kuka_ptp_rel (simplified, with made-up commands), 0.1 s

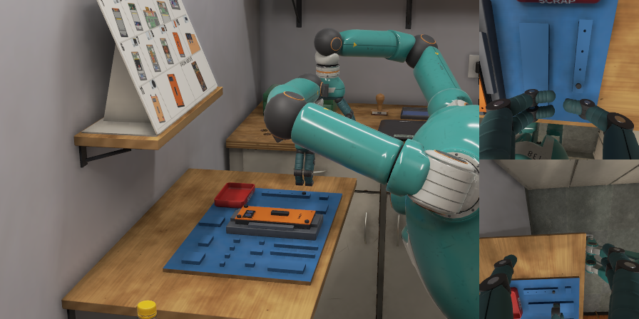R joints -18 116 67 115 -62 98 45, 377 -335 1030, 1 -1 -100, -100 0 -1, 126, tips 0 -75 146, 12 74 147, -12 74 147. L joints 134 23 -80 89 -72 89 4, 394 -117 955, 0 6 -100, 0 -100 -6, 10, tips 0 14 129, 12 -13 131, -12 -13 131. Torso joints 392. Base. Camera 89 1681 1602, 24 -92 -30, -97 -25 -2

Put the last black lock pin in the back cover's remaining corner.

R: PTP_REL {A1 0.00, A2 0.05, A3 0.01, A4 0.00, A5 0.02, A6 -0.01, A7 0.03}
L: PTP_REL {A1 -0.35, A2 -1.76, A3 -0.42, A4 -2.14, A5 -0.39, A6 -0.17, A7 -0.61}
L: GRIP(10.4)
